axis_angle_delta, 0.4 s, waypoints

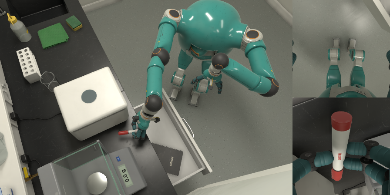R 791 -216 351, 38 -27 -88, 82 54 19, 12, tips 0 -18 129, 12 13 130, -12 10 131. L 434 63 366, -1 -1 -100, 0 -100 1, 126, tips 0 75 145, 12 -74 147, -12 -74 147. Camera 1061 -69 1398, -41 -13 -90, -32 95 1

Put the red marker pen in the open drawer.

right position: -6.6 4.5 -0.1; rotation: 0.03 0.23 -0.97 8.7; gripper: 0.0; thumb: 0.0 0.5 -0.3; index: 0.0 -0.4 -0.2; middle: 0.0 -0.6 -0.3
left position: 0.0 0.0 0.0
